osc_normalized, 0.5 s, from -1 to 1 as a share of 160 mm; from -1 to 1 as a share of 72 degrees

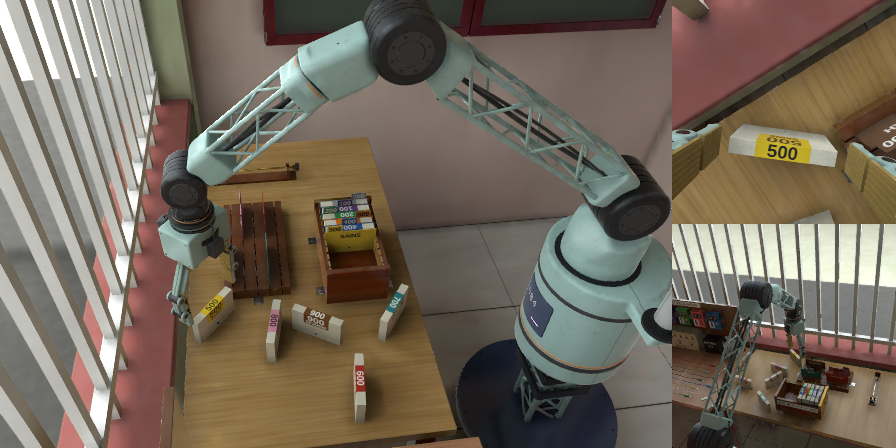R 940 -19 98, 0 0 -100, -63 -78 0, 133. Base. Camera 798 876 1156, -12 -71 -69, -99 14 2

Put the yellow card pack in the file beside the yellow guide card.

[-0.002, 0.000, -0.111, 0.000, 0.000, 0.000, -0.52, 0.000, 0.000, 0.000]
